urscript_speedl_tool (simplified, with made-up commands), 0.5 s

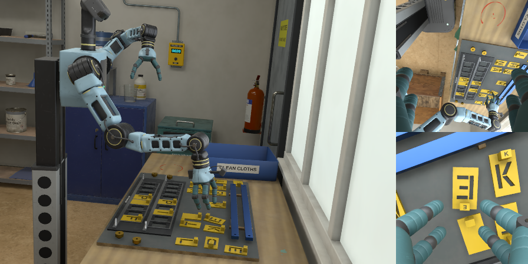R 73 581 1352, 21 97 -8, -38 0 -92, 42, tips 19 -29 131, 19 29 131, -19 29 131, -19 -28 130. L -232 208 1932, 3 94 -34, 99 0 10, 112, tips 19 66 131, 19 -66 131, -19 -66 131, -19 66 131. Base. Camera 652, 2 23 97, 100 -7 0

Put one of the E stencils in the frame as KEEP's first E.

right: speedl(in_tool([0.014, 0.003, 0.023, -0.01, -0.01, 0.03]), a=5)
right: rq_move(159)
right: set_thumb([0.000, 0.000, 0.000])
right: set_index([0.000, 0.000, 0.000])
right: set_middle([0.000, 0.000, 0.000])
right: set_ring([0.000, 0.000, 0.000])
left: speedl(in_tool([-0.001, 0.000, 0.000, 0.00, 0.00, 0.00]), a=5)
left: rq_move(0)
left: set_thumb([0.000, 0.000, 0.000])
left: set_index([0.000, 0.000, 0.000])
left: set_middle([0.000, 0.000, 0.000])
left: set_ring([0.000, 0.000, 0.000])
set_base([0.000, 0.000, 0.000])
